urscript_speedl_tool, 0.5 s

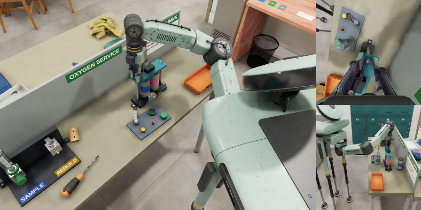R -75 768 789, 0 100 -1, -90 0 44, 21. Base. Camera 961, 2 78 63, 100 -3 0

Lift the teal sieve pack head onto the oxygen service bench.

speedl(in_tool([-0.004, -0.001, -0.039, 0.00, 0.00, 0.04]), a=5)
rq_move(157)
set_base([0.000, 0.000, 0.000])
